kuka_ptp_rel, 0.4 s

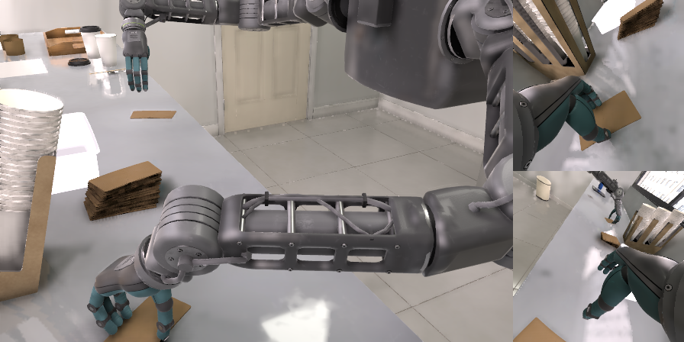R joints 27 76 -18 79 113 -91 -80, 462 -521 138, 1 1 -100, 23 97 2, 85, tips 15 -3 125, 21 97 125, 4 97 125, -12 98 122. L joints 52 46 -56 80 82 -55 -29, 628 238 15, 2 -2 -100, -65 76 -3, 52, tips 15 -10 124, 21 -76 125, 4 -79 125, -12 -73 122. Torso joints 389. Base. Camera 663 710 472, -36 -82 -45, -91 40 0

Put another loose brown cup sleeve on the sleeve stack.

R: PTP_REL {A1 -6.97, A2 4.09, A3 1.37, A4 -10.49, A5 4.60, A6 2.29, A7 -7.95}
R: GRIP(85.2)
L: PTP_REL {A1 -0.09, A2 -0.01, A3 -0.02, A4 -0.08, A5 0.01, A6 0.10, A7 -0.11}
L: GRIP(37.3)
SET_torso({t1 1.2})
